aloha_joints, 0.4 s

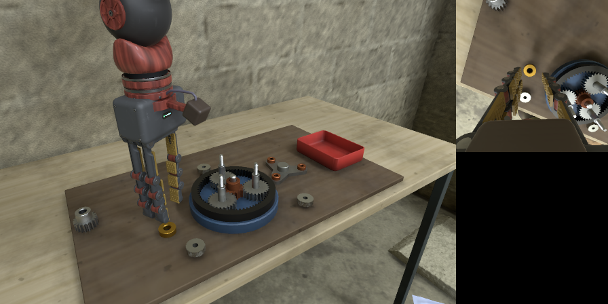R joints -1 27 36 82 0 34 2, 632 12 79, 1 0 -100, -2 -100 0, 39. Torso joints 262. Base. Camera 349 308 367, 43 -78 -46, -88 -47 -3
[-0.019, 0.475, 0.629, 1.426, -0.001, 0.595, 0.042, 0.30, 0.262, 0.000, 0.000, 0.000]

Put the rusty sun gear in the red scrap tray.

[0.097, 0.319, 0.625, 1.545, 0.000, 0.640, -0.075, 0.27, 0.262, 0.000, 0.000, 0.000]
